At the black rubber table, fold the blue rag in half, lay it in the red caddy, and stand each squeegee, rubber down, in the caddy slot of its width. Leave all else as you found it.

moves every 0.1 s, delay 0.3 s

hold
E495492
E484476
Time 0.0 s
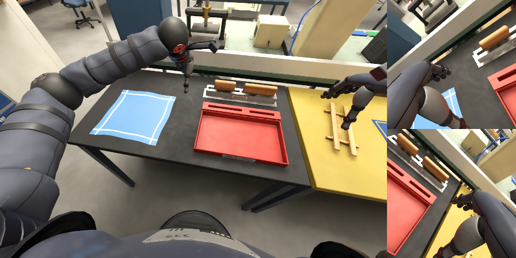C554 R599575322500600500510500599096t515488623i521606624m504606625r487607622l472604602e637559236 L494586371500600500490500400096t515512623i521394624m504394625r487393622l472396602e417559319 E506554

E476463
E477464
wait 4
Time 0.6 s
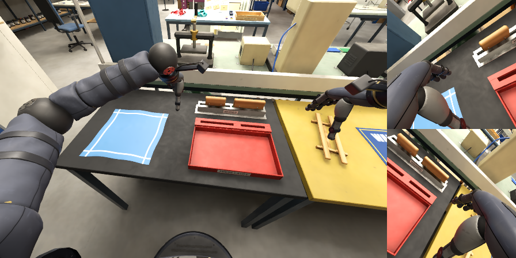C547 R592577328500600500503500600096t515488623i521606624m504606625r487607622l472604602e637561245 L483589369500600500498500400096t515512623i521394624m504394625r487393622l472396602e411562311 E501547

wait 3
B500500503
B500500511
B500500522
L498500500 B500500533
R498500501 B500500543
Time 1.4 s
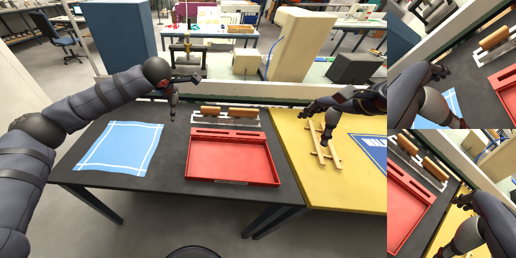C545 R590578329500600500500500600096t515488623i521606624m504606625r487607622l472604602e636562247 L480589368500600500500500400096t515512623i521394624m504394625r487393622l472396602e409562309 E500545

L498500500 B500500553
B500500561
R499499500 B500500568
R498499500 L499500499 B500500573
B500500577
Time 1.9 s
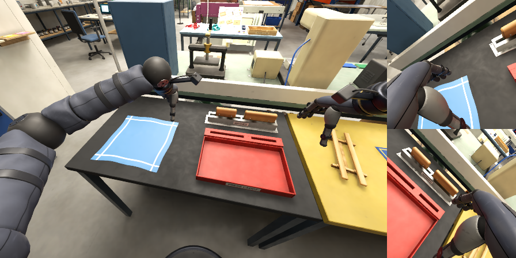C545 R589578330500600500500500600096t515488623i521606624m504606625r487607622l472604602e636563248 L479589368500600500500500400096t515512623i521394624m504394625r487393622l472396602e409562309 E500545

L498500500 B500500580
B500500581
B500500581
B500500579
B500500576
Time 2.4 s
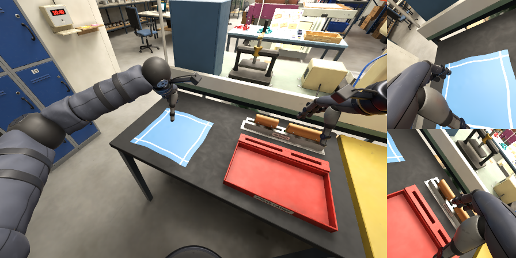C545 R589578330500600500500500600096t515488623i521606624m504606625r487607622l472604602e636563248 L479590368500600500500500400096t515512623i521394624m504394625r487393622l472396602e408562308 E500545

B500500571
B500500564
L501499499 B500500556
B500500548
R501500499 L502500500 B500500539
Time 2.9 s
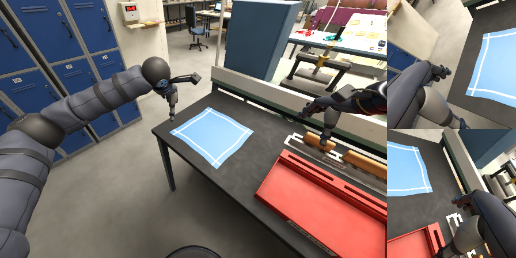C545 R589578330500600500500500600096t515488623i521606624m504606625r487607622l472604602e636563248 L479590368500600500500500400096t515512623i521394624m504394625r487393622l472396602e408562308 E500545

B500500528
R501500499 L501500500 B500500517
R502500499 L502499500 B502500507
B511500501
L501500500 B526500499
